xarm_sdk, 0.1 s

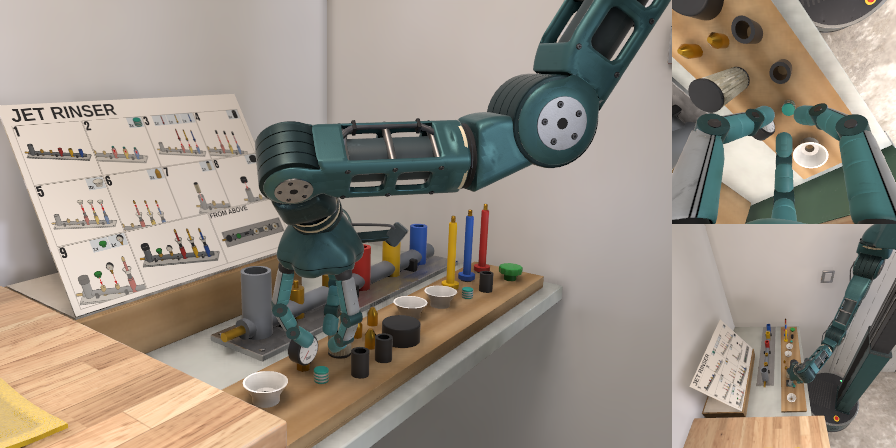R 287 330 63, 8 -8 -99, -64 76 -12, 25, tips 0 -20 152, 18 10 152, -18 10 152. Base. Camera -338 673 382, 84 -48 -25, -50 -87 0
arm.set_servo_cartesian([287.2, 330.4, 63.1, -173.3, 0.5, -139.5])
arm.set_gripper_position(141)
arm.move_thumb(0.0, -20.4, 152.4)
arm.move_index(17.9, 10.3, 152.3)
arm.move_middle(-17.9, 10.3, 152.3)
base.move(0.0, 0.0, 0.0)

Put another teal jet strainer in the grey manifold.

arm.set_servo_cartesian([283.3, 332.4, 46.0, -173.6, 0.5, -139.9])
arm.move_thumb(0.0, -20.5, 152.4)
arm.move_index(17.7, 10.2, 152.5)
arm.move_middle(-18.2, 10.5, 152.4)
base.move(0.1, 0.0, 0.0)
